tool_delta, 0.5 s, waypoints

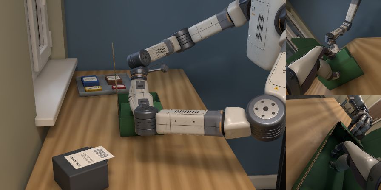R -5 562 1289, -7 100 -1, 10 0 -100, 16, tips 15 33 123, 23 61 124, 6 65 125, -10 40 65, -21 39 59. L 5 495 1161, -7 71 70, 6 70 -71, 54, tips 15 -12 124, 24 -81 125, 6 -81 125, -10 -40 66, -22 -39 60. Base. Camera 579, 0 35 94, 100 0 0

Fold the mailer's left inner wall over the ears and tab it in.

R501498510501501500506t499496501i501504501m500500500r500500499l500500500 L498495517458500500499t500498500i500501500m501500500r500500500l500500500 B500500500
